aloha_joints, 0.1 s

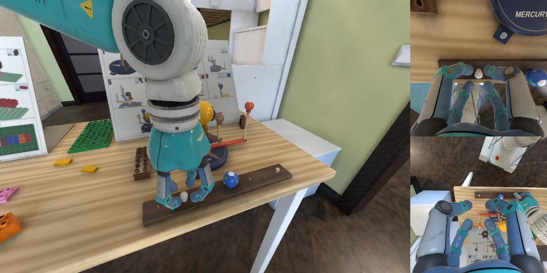R joints 97 66 -52 128 120 -102 23, 312 -195 319, 1 0 -100, 41 91 1, 32, tips 0 -23 123, 23 0 123, 0 23 123, -23 0 123. L joints 90 28 -94 111 -98 70 77, 335 36 36, -1 0 -100, 90 -43 -1, 26, tips 0 20 123, 20 0 123, 0 -19 123, -20 0 123. Torso joints 367. Base. Head 0 31. Camera 168 0 241, 86 0 -51, 0 -100 0
[1.570, 0.485, -1.636, 1.938, -1.705, 1.230, 1.340, 0.20, 0.000, 0.020, 0.123, 0.020, 0.000, 0.123, 0.000, -0.019, 0.123, -0.020, 0.000, 0.123, 1.690, 1.155, -0.913, 2.229, 2.086, -1.777, 0.397, 0.25, 0.000, -0.023, 0.123, 0.023, 0.000, 0.123, 0.000, 0.023, 0.123, -0.023, 0.000, 0.123, 0.367, 0.000, 0.000, 0.000, -0.001, 0.538]

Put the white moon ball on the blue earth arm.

[1.557, 0.477, -1.647, 1.929, -1.722, 1.222, 1.342, 0.20, 0.000, 0.019, 0.123, 0.020, 0.000, 0.123, 0.000, -0.019, 0.123, -0.020, 0.000, 0.123, 1.690, 1.155, -0.913, 2.229, 2.086, -1.777, 0.397, 0.26, 0.000, -0.023, 0.123, 0.023, 0.000, 0.123, 0.000, 0.023, 0.123, -0.023, 0.000, 0.123, 0.367, 0.000, 0.000, 0.000, 0.000, 0.538]
